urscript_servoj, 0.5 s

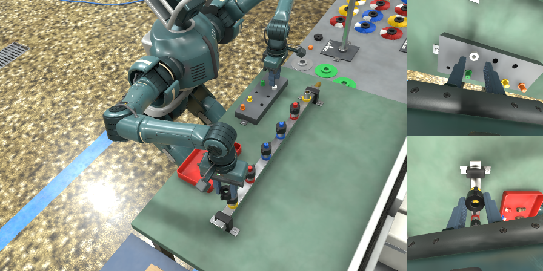R joints 133 56 -124 72 -70 100 -92, 486 -441 154, 0 0 -100, -97 -22 0, 31. L joints 130 32 -113 118 -59 77 -101, 350 101 78, -3 0 -100, 6 -100 0, 34. Torso joints 247. Base. Camera 820 -873 986, -44 50 -74, 82 56 -11
servoj([2.3263, 0.9801, -2.1655, 1.2573, -1.2145, 1.7515, -1.6095]) # right
rq_move(182) # right
servoj([2.2603, 0.5659, -1.9697, 2.0639, -1.0276, 1.3365, -1.7700]) # left
rq_move(176) # left
set_torso([0.247])
set_base([0.000, 0.000, 0.0000])

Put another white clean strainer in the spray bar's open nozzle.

rq_move(254) # right
servoj([2.2568, 0.5787, -1.9713, 2.0891, -1.0647, 1.3293, -1.7945]) # left
set_base([0.000, 0.000, 0.0001])
